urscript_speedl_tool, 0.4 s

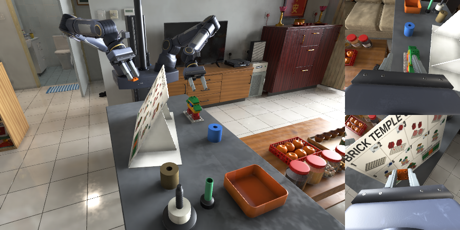R -178 237 822, 47 84 -28, -51 -1 -86, 31. L 133 339 940, 23 60 -77, -96 0 -29, 54. Base. Camera 483, -1 47 88, 100 2 0

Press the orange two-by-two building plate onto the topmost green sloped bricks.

speedl(in_tool([0.159, -0.159, -0.056, -0.02, 0.00, 0.03]), a=5) # right
rq_move(254) # right
speedl(in_tool([-0.059, -0.210, -0.071, -0.09, -0.03, 0.07]), a=5) # left
rq_move(131) # left
set_base([0.000, 0.000, 0.000])
